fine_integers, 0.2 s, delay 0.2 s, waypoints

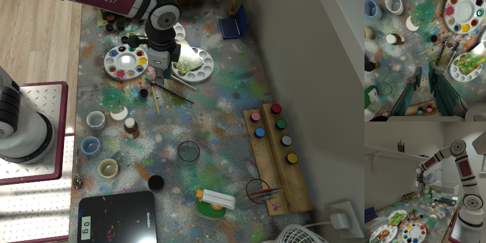R 764 91 191, 0 0 -100, 33 94 0, 16. Camera 734 -356 824, 10 43 -90, 99 -12 5
76428,9145,19125,-5285,-30913,-37,1577

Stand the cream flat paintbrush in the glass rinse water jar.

82752,12387,12615,-7777,-30431,-99,1576
